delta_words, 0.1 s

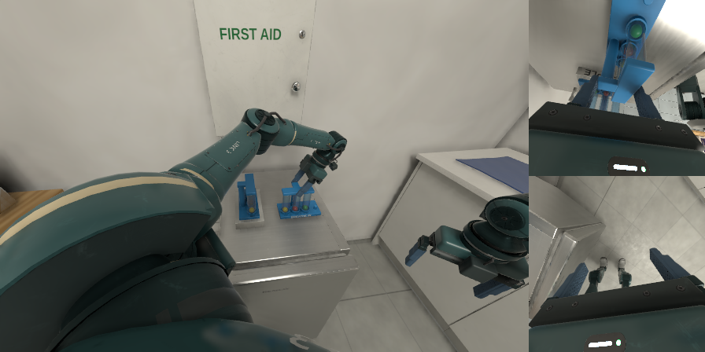R 395 405 190, 5 100 6, 84 -1 -55, 110. L 126 429 524, -50 86 -6, 13 0 -99, 63. Base. Head 51 36. Camera 1411, 0 58 81, 100 0 0

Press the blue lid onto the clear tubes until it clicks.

R near 1 L right 1 down 5 near 1 tipaway 0 open 14
